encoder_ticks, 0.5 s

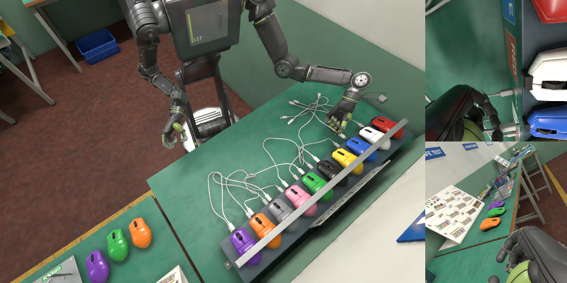R joints -25 12 -14 128 -55 -55 140, 409 -259 105, 92 16 -35, 17 -99 -1, 10, tips 17 29 107, 18 65 108, 6 43 74, -10 40 66, -22 39 59. L joints 39 14 34 63 34 -99 107, 601 356 102, 67 -73 -15, 17 -4 98, 0, tips 18 -35 107, 20 -52 108, 6 -45 62, -10 -43 56, -22 -42 51. Torso joints 456. Base. Camera 840 -232 855, -47 13 -87, 35 93 -5
1769,2187,1890,3505,1421,1426,3646,10,17,29,107,18,65,108,6,43,74,-10,40,66,-22,39,59,2492,2213,2434,2769,2439,919,3271,0,18,-35,107,20,-52,108,6,-45,62,-10,-43,56,-22,-42,51,456,0,0,2048

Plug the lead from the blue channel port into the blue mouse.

1769,2187,1890,3505,1421,1426,3645,10,17,29,106,18,64,108,6,43,74,-10,40,66,-21,39,59,2510,2219,2427,2736,2435,934,3265,0,18,-43,103,21,-44,104,6,-45,63,-10,-43,56,-22,-42,51,456,0,0,2048
